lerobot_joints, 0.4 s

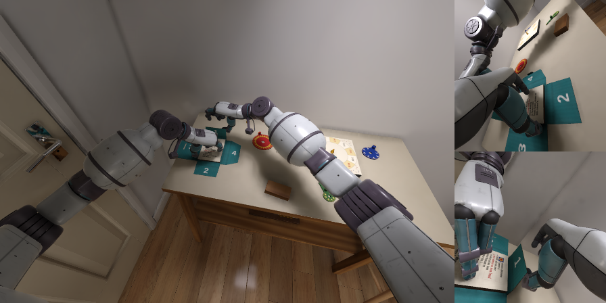R joints 75 12 -57 66 93 -41 -56, 838 197 72, 18 45 -87, 21 85 48, 38, tips 22 18 143, 22 98 145, 8 55 93. L joints 47 43 -31 105 60 -60 -36, 702 206 26, 25 6 -97, -45 89 -7, 56, tips 21 -7 154, 21 -111 155, 8 -54 93. Torso joints 480. Base. Head 11 49. Camera 189 14 640, 65 13 -75, 20 -98 0
{"right_j1.pos": 75.2, "right_j2.pos": 11.8, "right_j3.pos": -56.7, "right_j4.pos": 65.7, "right_j5.pos": 93.3, "right_j6.pos": -40.8, "right_j7.pos": -55.8, "right_grip.pos": 32, "right_thumb_x.pos": 22.2, "right_thumb_y.pos": 17.7, "right_thumb_z.pos": 143.4, "right_index_x.pos": 22.5, "right_index_y.pos": 98.4, "right_index_z.pos": 145.0, "right_middle_x.pos": 8.4, "right_middle_y.pos": 54.6, "right_middle_z.pos": 93.1, "left_j1.pos": 47.1, "left_j2.pos": 43.1, "left_j3.pos": -30.7, "left_j4.pos": 105.3, "left_j5.pos": 59.7, "left_j6.pos": -60.2, "left_j7.pos": -35.9, "left_grip.pos": 47, "left_thumb_x.pos": 21.4, "left_thumb_y.pos": -6.6, "left_thumb_z.pos": 153.9, "left_index_x.pos": 21.4, "left_index_y.pos": -110.6, "left_index_z.pos": 155.0, "left_middle_x.pos": 8.3, "left_middle_y.pos": -54.4, "left_middle_z.pos": 93.2, "t1.pos": 479.7, "forward.pos": 0.0, "left.pos": 0.0, "turn_left.pos": 0.0, "pan.pos": 11.5, "tilt.pos": 48.7}

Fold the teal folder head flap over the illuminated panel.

{"right_j1.pos": 73.7, "right_j2.pos": 16.8, "right_j3.pos": -62.6, "right_j4.pos": 77.2, "right_j5.pos": 71.4, "right_j6.pos": -30.6, "right_j7.pos": -20.1, "right_grip.pos": 32, "right_thumb_x.pos": 22.5, "right_thumb_y.pos": 17.9, "right_thumb_z.pos": 143.4, "right_index_x.pos": 22.4, "right_index_y.pos": 98.2, "right_index_z.pos": 144.6, "right_middle_x.pos": 8.4, "right_middle_y.pos": 54.9, "right_middle_z.pos": 92.7, "left_j1.pos": 46.6, "left_j2.pos": 42.9, "left_j3.pos": -31.0, "left_j4.pos": 103.9, "left_j5.pos": 60.5, "left_j6.pos": -59.3, "left_j7.pos": -37.8, "left_grip.pos": 57, "left_thumb_x.pos": 24.2, "left_thumb_y.pos": 4.6, "left_thumb_z.pos": 152.6, "left_index_x.pos": 23.4, "left_index_y.pos": -114.0, "left_index_z.pos": 154.8, "left_middle_x.pos": 8.3, "left_middle_y.pos": -54.4, "left_middle_z.pos": 93.3, "t1.pos": 478.8, "forward.pos": 0.0, "left.pos": 0.0, "turn_left.pos": 0.0, "pan.pos": 11.5, "tilt.pos": 48.7}
